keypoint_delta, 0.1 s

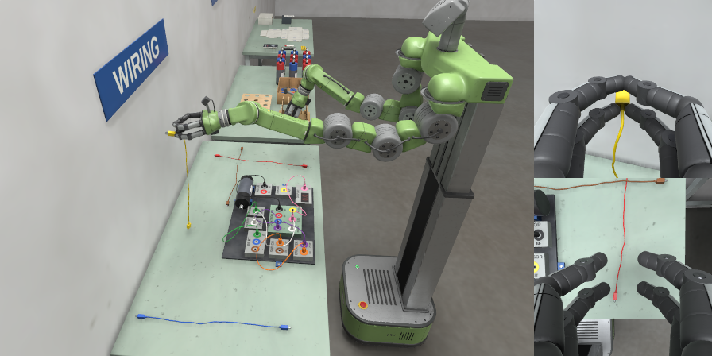R 108 857 1670, -41 91 3, 8 0 100, 30, tips 18 -23 147, 18 23 146, -18 23 147, -18 -23 147. L -306 622 1133, -98 19 -10, -11 0 99, 0, tips 18 6 141, 18 -4 142, -18 -10 147, -18 10 147. Base. Camera 1925, 0 59 81, 100 0 0

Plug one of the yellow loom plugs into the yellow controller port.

R500500500500500505499500496t500501500i500500500m500500500r500499500 L501499500t500502500i500501500m500515493r500485493 B500500500
